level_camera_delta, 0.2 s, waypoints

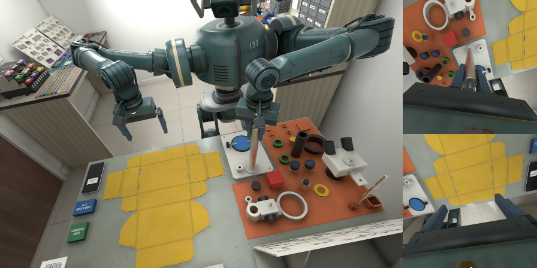R -239 421 423, 0 100 0, -99 0 -15, 110. L 108 454 401, 0 100 -1, -92 0 40, 25. Base. Camera 667, -10 73 68, 99 14 0

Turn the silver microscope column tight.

R500500500 L501500500501559499491 B500500500
